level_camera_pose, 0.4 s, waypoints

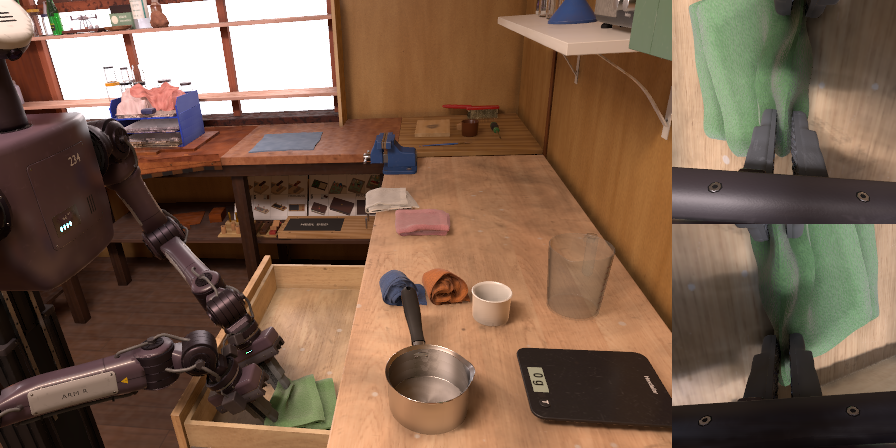R -192 763 754, 51 86 6, 86 -50 -13, 8. L -177 761 843, 48 85 -21, -85 52 13, 11. Base. Camera 1514, -3 42 91, 100 7 0
R452691439551586506586450487008 L456690461548585479415552513011 B500500500

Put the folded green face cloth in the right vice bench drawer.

R454690438550586506586451487041 L457690461546587480413548513041
